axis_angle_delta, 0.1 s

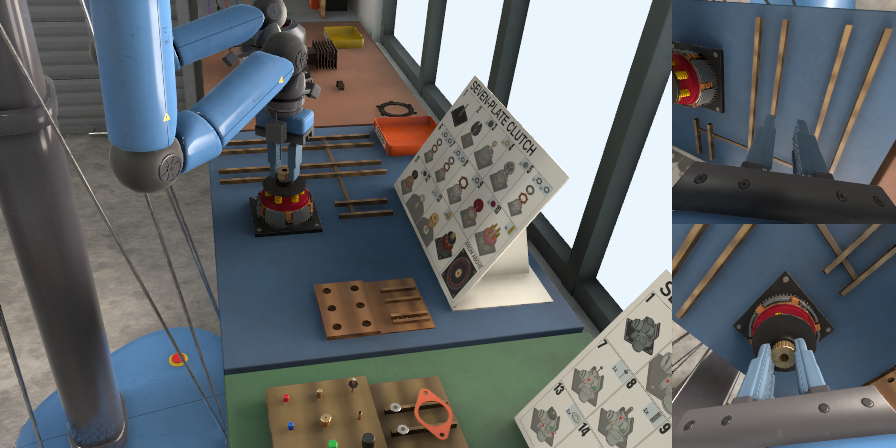R 310 -52 104, 0 0 -100, 74 -67 0, 27. L 354 176 97, -7 -34 -94, 19 92 -34, 24. Base. Camera 5 -1035 697, 32 76 -57, 93 -36 4

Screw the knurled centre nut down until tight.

right position: 0.0 -0.1 0.1; rotation: 0.01 -0.03 1.00 0.4; gripper: 3.7
left position: 0.0 0.0 0.0
base: 0.0 0.0 0.0
